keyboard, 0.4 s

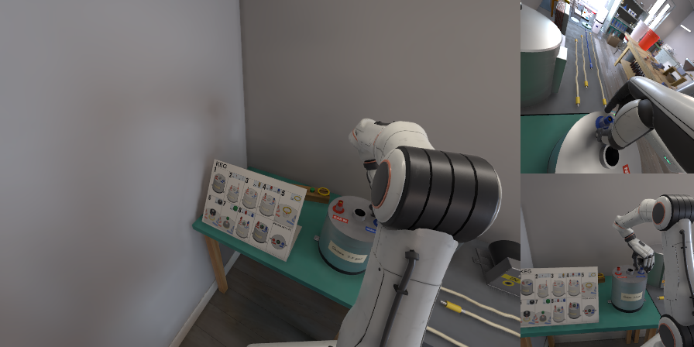R 413 548 456, 4 100 1, 49 -1 -87, 25, tips 21 34 177, 22 99 178, 9 62 105, -14 57 94, -30 56 84. Base. Camera 787, 0 61 79, 100 0 0

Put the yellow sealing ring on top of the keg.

> a1 q7 x1 little 0 0 1
